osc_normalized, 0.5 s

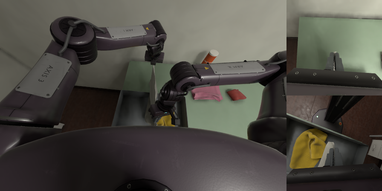R 239 -67 231, -28 21 -94, -29 91 29, 3. L 636 -76 244, 40 -7 -91, -18 -98 0, 3. Base. Head 0 62. Camera 120 -3 735, 47 0 -88, 0 -100 0

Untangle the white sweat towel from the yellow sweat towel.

[0.096, 0.240, -0.211, -0.056, -0.073, 0.017, 0.92, -0.017, 0.261, -0.228, -0.058, 0.058, -0.033, 1.00, 0.000, 0.000, 0.000, 0.000, 0.000]
